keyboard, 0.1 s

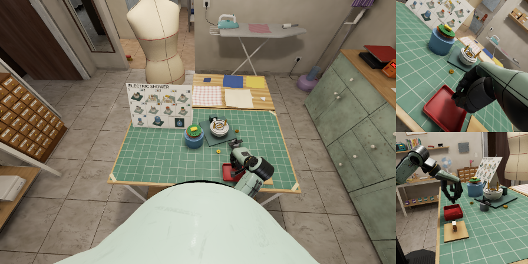R 202 789 349, -1 100 0, -13 0 99, 11, tips 20 40 148, 31 70 150, 8 70 150, -13 51 67. Camera 1750, 0 81 58, 100 0 0

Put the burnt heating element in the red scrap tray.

> d2 f9 s4 x11
